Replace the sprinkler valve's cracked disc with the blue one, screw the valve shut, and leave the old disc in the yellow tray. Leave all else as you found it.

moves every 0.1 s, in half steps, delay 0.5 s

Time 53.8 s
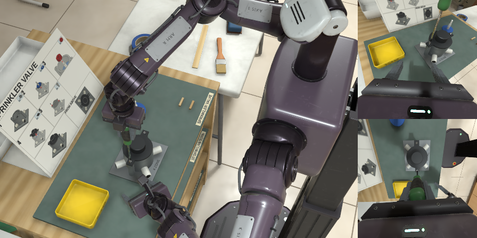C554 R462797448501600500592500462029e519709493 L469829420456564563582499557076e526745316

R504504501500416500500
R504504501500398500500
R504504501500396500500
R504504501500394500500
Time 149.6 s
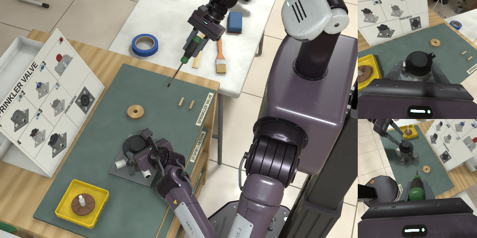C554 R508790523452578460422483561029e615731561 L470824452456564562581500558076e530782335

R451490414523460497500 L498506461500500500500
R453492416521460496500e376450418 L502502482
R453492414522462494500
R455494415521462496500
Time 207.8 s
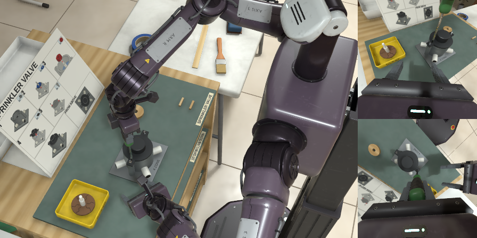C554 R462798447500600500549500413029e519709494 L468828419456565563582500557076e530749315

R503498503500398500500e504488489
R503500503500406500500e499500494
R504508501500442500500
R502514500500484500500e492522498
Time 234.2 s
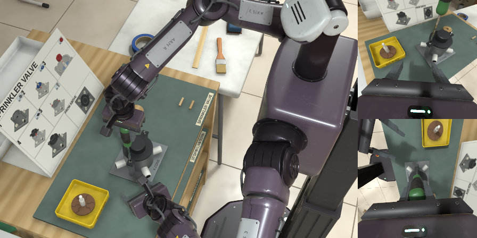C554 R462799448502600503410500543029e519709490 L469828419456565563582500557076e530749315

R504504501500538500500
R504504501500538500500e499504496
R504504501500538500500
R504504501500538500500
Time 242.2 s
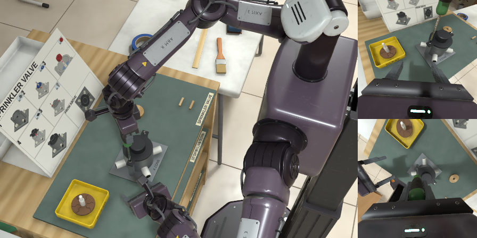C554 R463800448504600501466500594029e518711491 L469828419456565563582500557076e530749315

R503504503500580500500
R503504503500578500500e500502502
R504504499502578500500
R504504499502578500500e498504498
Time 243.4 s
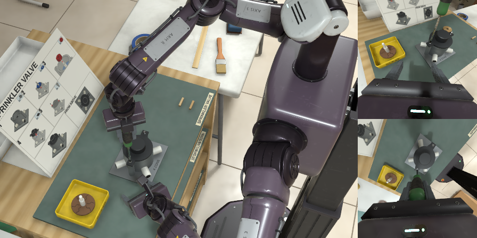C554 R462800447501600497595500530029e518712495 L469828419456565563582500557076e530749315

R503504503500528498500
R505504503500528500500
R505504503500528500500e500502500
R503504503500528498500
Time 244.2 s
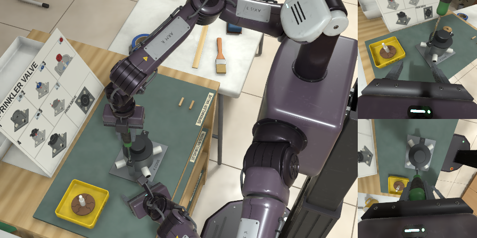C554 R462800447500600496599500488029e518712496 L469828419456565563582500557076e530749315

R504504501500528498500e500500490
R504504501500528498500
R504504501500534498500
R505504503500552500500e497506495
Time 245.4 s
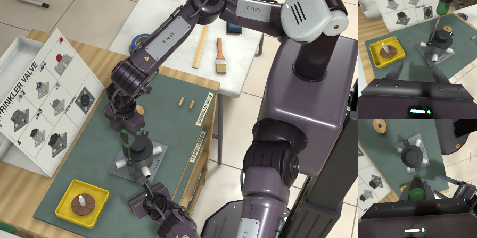C554 R462800447498600497583500444029e518712496 L469828419456565563582500557076e530749315

R502504502500520500500e499502494
R502504502500536500500e500498492
R502504502500544500500
R502504502500546500500e499508496
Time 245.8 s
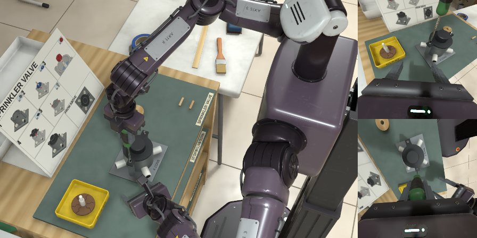C554 R462800447498600498583500445029e518712496 L469828419456565563582500557076e530749315

R502504502500548500500e501498494
R503504503500548500500
R503504503500532500500
hold
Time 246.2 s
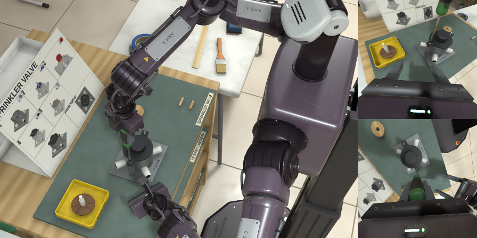C554 R462800447498600498575500433029e518712496 L469828419456565563582500557076e530749315

hold
R504492501500498500500
R506480501500484500500
R507468508498458500500e508470500
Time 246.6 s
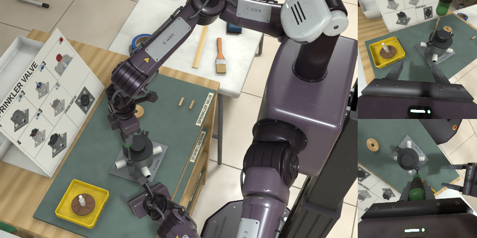C554 R461800447498600499548500412029e518711495 L469828419456565563582500557076e530749315

R510470508500432500500
R512474511500412502500
R514478511500402502500
R511480517500398500500e515462495
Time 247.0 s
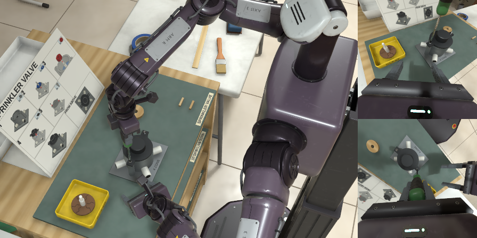C554 R461799447498600499549500413029e518712496 L468828419456565563582500557076e530749315

R510484519500396500500e516462491
R512486521500396500500e517464496
R513490527500398500500e517466497
R514492530500398500500
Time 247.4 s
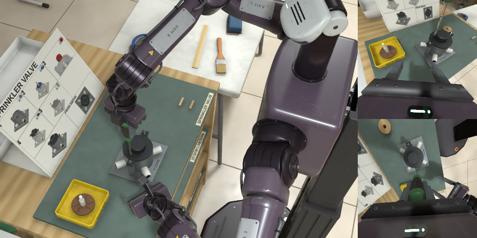C554 R463794448498600497583500444029e521704497 L469828419456565563582500557076e530749315

R518496532500398502500
R517498534500396502500e513482507
R515498536500396500500e506492510
R515498536500398500500e507490508
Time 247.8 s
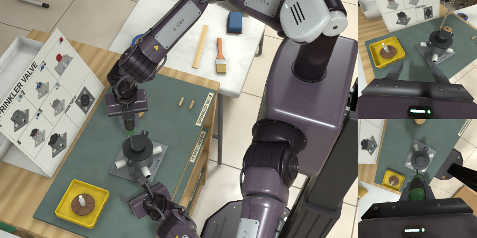C554 R465790453501600497596500528029e524696497 L468828419456565563582500557076e530749315

R513498534500398500500e509488508
R514498532500396500500e506494510
R512498531500396500500e506496511
R512500531500396500500e506494510
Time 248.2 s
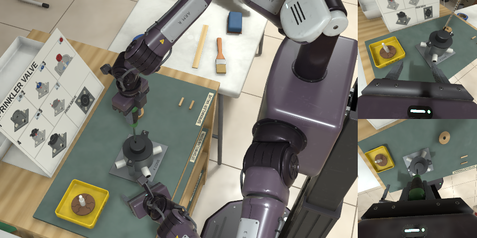C554 R468790460503600498548500588029e528689498 L469828419456565563582500557076e530749315

R510502529500396500500e506496511
R511502525500398502500e503502517
R508502520500398500500e501504516
R506504518500396500500e499504512
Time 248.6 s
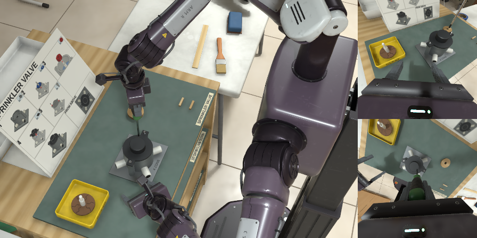C554 R470790466503600500481500598029e530686501 L469828419456565563582500557076e530749315

R505506513500396500500e499506514
R506506510500396500500e499508514
R506506510500400500500e501502506
R506510510500414500500e503496497
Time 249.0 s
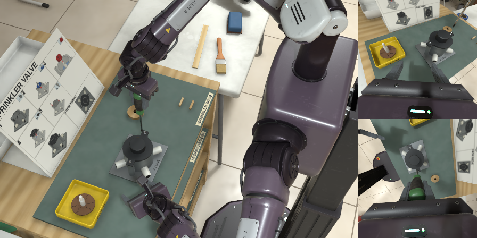C554 R472790472501600503412500548029e532685505 L469828419456565563582500557076e530749315

R505512507500434500500
R503516503500462500500
R506518501500484502500
R506512501
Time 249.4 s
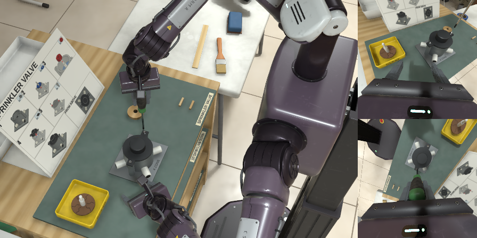C554 R472792475499600503404500472029e533686508 L469828419456565563582500557076e530749315

R503504503
hold
R502498500500500500500
hold
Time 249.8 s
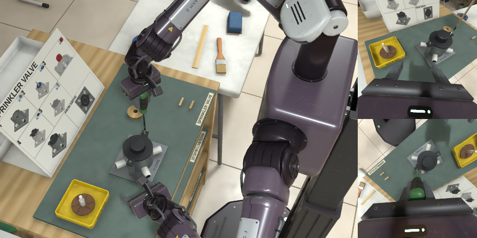C554 R472795476498600502423500436029e533685507 L469828419456565563582500557076e530749315

R502498502
R499498504
R501502504
R503506503
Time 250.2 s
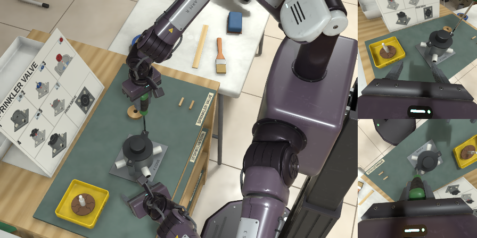C554 R473797476497600502424499435029e533686508 L469828419456565563582500557076e530749315

R504510501
R502512500500506500500
R502508502500544500500
R503504503500582500500e483540529
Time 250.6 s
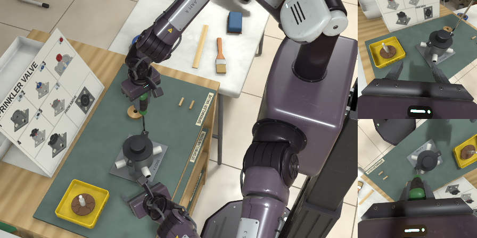C554 R472797476498600502424499435029e532686507 L469828419456565563582500557076e530749315

R503504503500600500500
R505504505498604502500
R505504503498606502500
R506504501500606502500
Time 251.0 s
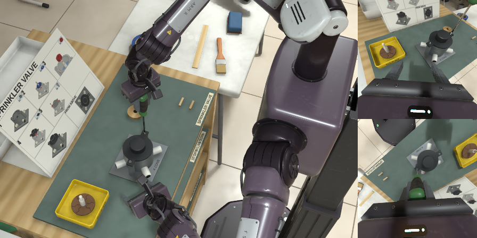C554 R472799476498600502420500440029e531687507 L469828419456565563582500557076e530749315

R504504501500604500500
R502504500500604500500
R506504501500604502500e493526513
R504504501500606502500
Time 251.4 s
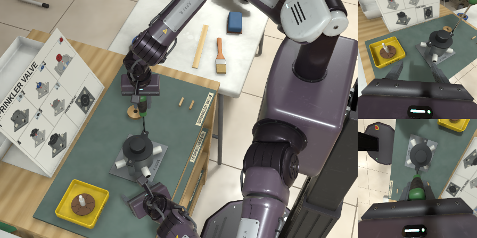C554 R473799477501600503400500510029e529694513 L468828419456565563582500557076e530749315

R504504501500606502500
R502504500500604500500e496524511
R500504500500604500500e496516507
R500504498502606500500e499506504
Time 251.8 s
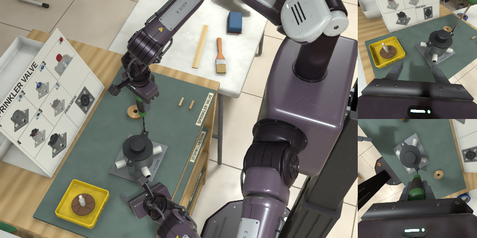C554 R473799476503600502436500577029e527701517 L469828419456565563582500557076e530749315

R504504499502606502500e501508506
R502504498502604502500e503504507
R500504502500604500500
R500504502500604500500e499508504
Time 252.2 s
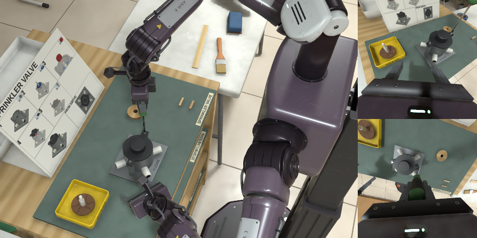C554 R473799476504600499509500600029e527705520 L469828419456565563582500557076e530749315

R500504502500604500500e501504504
R499504504500604500500e501502504
R499504504500606500500e499506504
R500504502502606500500e499510504
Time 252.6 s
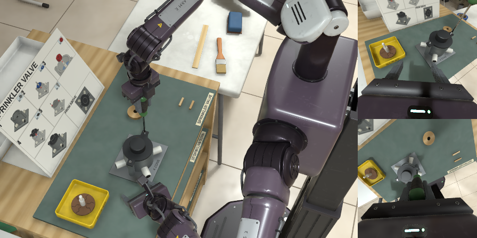C554 R473799475502600498577500563029e527706522 L469828419456565563582500557076e530749315

R502504502502604500500e498506500
R501504504500598500500
R501504504500562500500
hold
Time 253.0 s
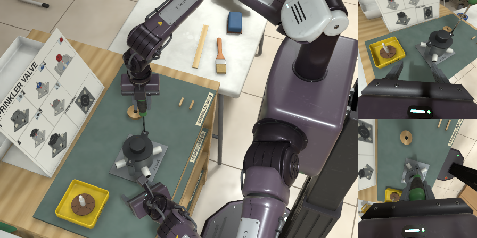C554 R472799475500600496600499490029e527707523 L469828419456565563582500557076e530749315

hold
hold
R503496503e501488494
R505488503500494502500e504472491
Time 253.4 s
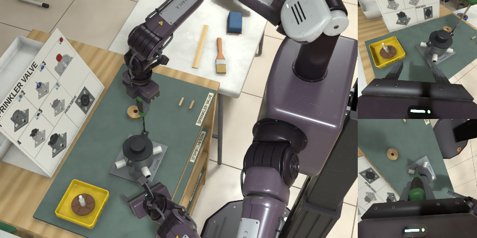C554 R472799475498600497568499427029e527709524 L469828419456565563582500557076e530749315

R506486501500458502500e505464485
R504492499500418500500e502472482
R507496497502400500500e497484483
R506498501500398502500
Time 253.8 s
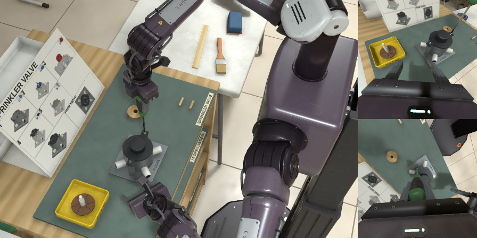C554 R472799475498600497565499424029e527710524 L469828419456565563582500557076e530749315

R505498503500396502500
R503498503500396500500e502474474
R504498501500398500500
R505498503500398502500
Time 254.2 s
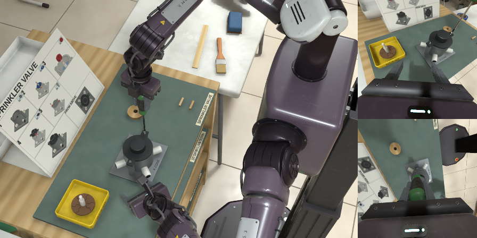C554 R472797475499600497590499457029e529703522 L469828419456565563582500557076e530749315

R507498504500396502500
R503498503500396500500e501472465
R503498503500398500500
R503498505500398502500e499492484
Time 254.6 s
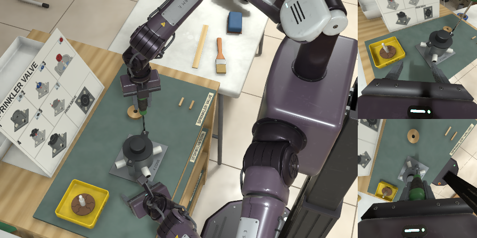C554 R473797476502600497594499534029e529699519 L469828419456565563582500557076e530749315

R505498505500396502500e498500491
R501498504500396500500e496500489
R501498504500398500500e496502491
R502498502500398500500e497504497
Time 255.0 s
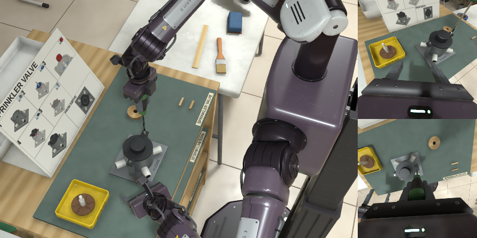C554 R473797476504600499543500590029e530693514 L469828419456565563582500557076e530749315

R503498503500396502500e498502498
R503498503500396502500e498500498
R502498502500398500500e496504499
R500498500500396500500e497500495
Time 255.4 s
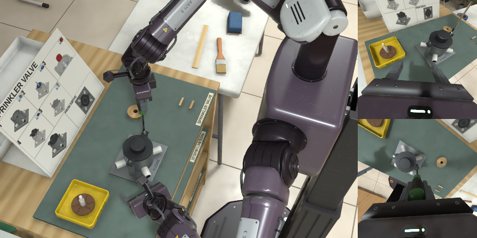C554 R473797476503600501466500594029e530691511 L469828419456565563582500557076e530749315

R500500500500396500500e499500496
R500498500500396500500e500504502
R500498500500398500500
R502500500500404500500
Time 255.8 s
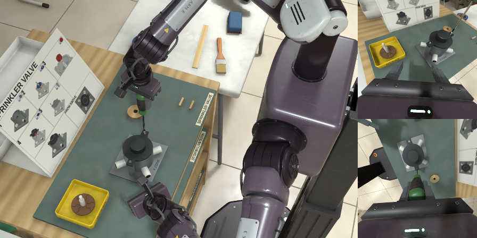C554 R473797477501600503410500543029e530690511 L469828419456565563582500557076e530749315

R502506498500440500500
R502512500500486500500
R503510503500540500500
R503506505498582500500
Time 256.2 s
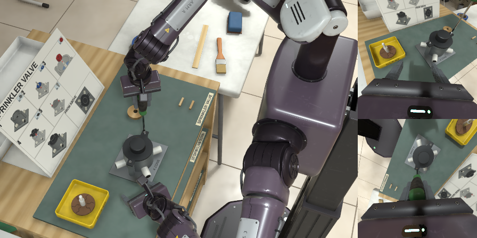C554 R472797476499600503406500466029e530690511 L469828419456565563582500557076e530749315

R507504506498602502500
R508504502500606502500
R504504501500606500500
R503504503498606500500
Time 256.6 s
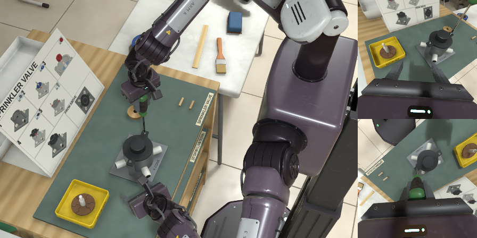C554 R472799476498600503420500440029e531689509 L469828419456565563582500557076e530749315

R504504501500606500500
R506504501500606502500
R506504501500606502500e494528517
R504504501500604502500
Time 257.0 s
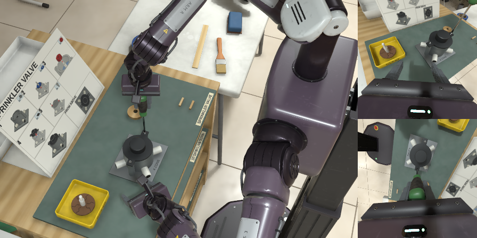C554 R473799477500600503400500500029e529694513 L469828419456565563582500557076e530749315

R502504500500604500500e494524509
R502504500500606500500
R502504500500606500500e498514508
R504504501500606502500
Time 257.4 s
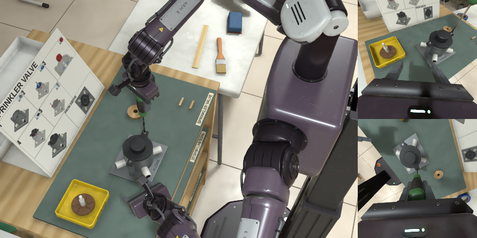C554 R473799476503600502437500578029e527701517 L469828419456565563582500557076e530749315

R504504499502606502500e501506506
R500504498502606500500
R500504500500606500500e498508502
R500504502500606500500e499508504
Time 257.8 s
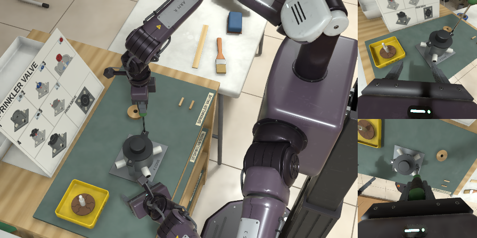C554 R473799476504600500500500600029e526705520 L469828419456565563582500557076e530749315

R500504502500604500500e501504504
R499504504500604500500e501504504
R499504504500606500500e499512506
R501504504500606500500e498508502
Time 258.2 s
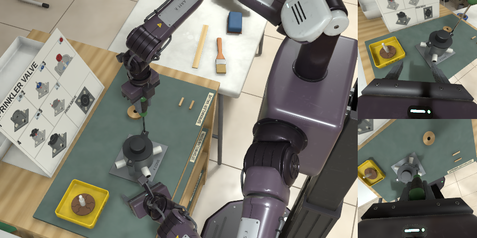C554 R473799475503600498577500563029e527707522 L469828419456565563582500557076e530749315

R502504502502606500500e498504500
R502504502502598500500e497502495
R501504504500562500500
hold
